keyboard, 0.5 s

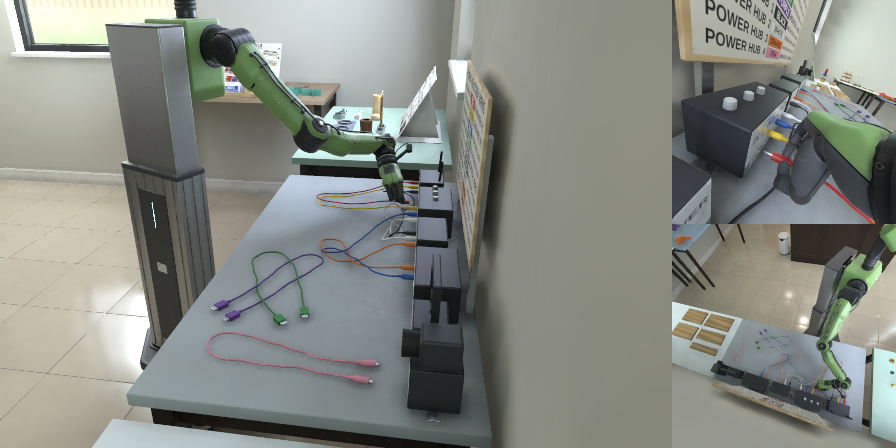R 212 629 1559, 28 93 -22, -11 -19 -98, 0, tips 18 35 106, 19 56 108, 7 45 62, -10 44 55. Base. Camera 663, 0 41 91, 100 0 0

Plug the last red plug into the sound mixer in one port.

> d6 f1 s2 e1 j1 x1
